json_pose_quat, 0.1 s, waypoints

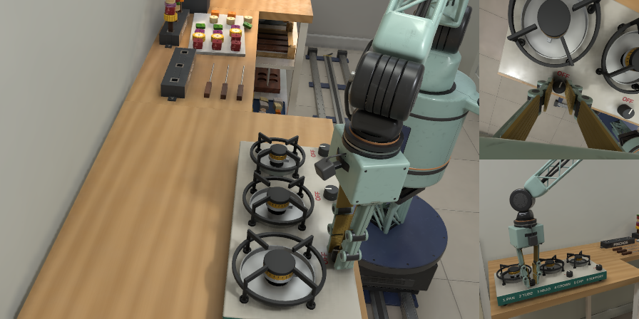R 830 362 84, 0 -1 -100, -47 -88 1, 30. Base. Camera 1414 718 743, -54 -61 -59, -78 62 7
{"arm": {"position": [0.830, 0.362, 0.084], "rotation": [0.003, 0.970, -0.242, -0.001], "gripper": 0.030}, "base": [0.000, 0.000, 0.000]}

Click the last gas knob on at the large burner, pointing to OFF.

{"arm": {"position": [0.829, 0.362, 0.068], "rotation": [0.000, 0.971, -0.239, -0.001], "gripper": 0.022}}
